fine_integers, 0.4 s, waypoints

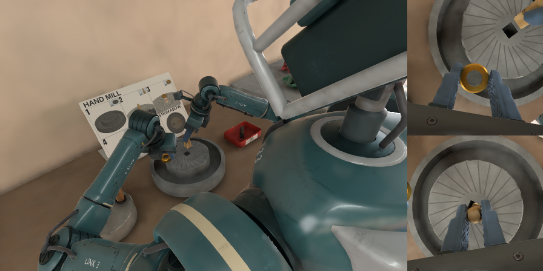R 521 -49 159, 32 29 -90, 68 -74 0, 17. L 490 59 153, 32 -31 -90, -69 -72 0, 34. Base. Camera -28 276 624, 65 -48 -59, -62 -78 -6
52138,-4874,15929,-27150,-10591,-6264,1657,49022,5909,15295,26948,-10854,6239,3412,0,0,0

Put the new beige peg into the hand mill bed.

51918,-3906,14225,-26892,-10977,-6238,132,49001,5867,15364,26954,-10716,6249,0,28,37,0
